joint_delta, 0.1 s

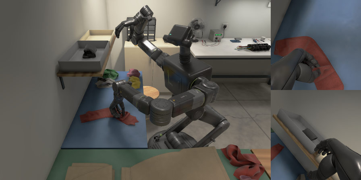R joints 145 69 -59 120 -86 107 -130, 346 -300 1221, 39 1 -92, 92 1 39, 62, tips 15 8 124, 21 85 125, 4 85 125, -12 86 121, -27 88 110. L joints 104 15 -93 91 89 -77 22, 469 -19 822, -25 36 -90, -51 74 44, 1, tips 16 -40 123, 21 -57 125, 4 -56 125, -12 -52 121, -27 -55 109. Torso joints 171. Base. Camera 702 760 1538, -32 -77 -55, -92 39 0

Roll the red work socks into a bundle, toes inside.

R499501500500500499499501i500501499m500500500r500500500l500500499 L487539511554455558524512t499508501i500496500m500496501r500493500l500493500 B500500500
